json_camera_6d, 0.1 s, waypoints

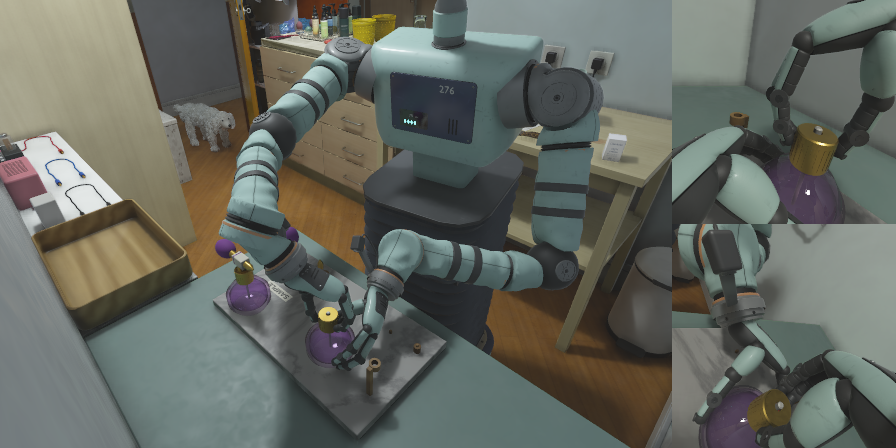R -12 150 646, 4 81 59, 95 16 -28, 28, tips 12 17 105, 18 58 105, 4 56 105. L -4 195 677, -80 58 15, -24 -54 80, 77, tips 13 12 103, 17 -77 106, 4 -78 106. Base. Camera 591, -4 -82 -57
{"right": {"position": [-0.012, 0.150, 0.646], "rotation": [0.322, -0.569, 0.756, 0.946, 0.159, -0.283], "gripper": 0.028, "thumb": [0.012, 0.017, 0.105], "index": [0.018, 0.058, 0.105], "middle": [0.004, 0.056, 0.105]}, "left": {"position": [-0.004, 0.195, 0.677], "rotation": [-0.549, -0.607, -0.574, -0.244, -0.541, 0.805], "gripper": 0.077, "thumb": [0.013, 0.012, 0.103], "index": [0.017, -0.077, 0.106], "middle": [0.004, -0.078, 0.106]}, "base": [0.000, 0.000, 0.000]}

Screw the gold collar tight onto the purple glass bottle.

{"right": {"position": [-0.012, 0.150, 0.647], "rotation": [0.659, -0.465, 0.591, 0.751, 0.361, -0.553], "gripper": 0.027, "thumb": [0.012, 0.016, 0.105], "index": [0.018, 0.060, 0.105], "middle": [0.004, 0.051, 0.105]}, "left": {"position": [-0.004, 0.196, 0.677], "rotation": [-0.559, -0.605, -0.567, -0.239, -0.538, 0.809], "gripper": 0.061, "thumb": [0.013, -0.015, 0.106], "index": [0.016, -0.056, 0.105], "middle": [0.005, -0.068, 0.105]}, "base": [0.000, 0.000, 0.000]}
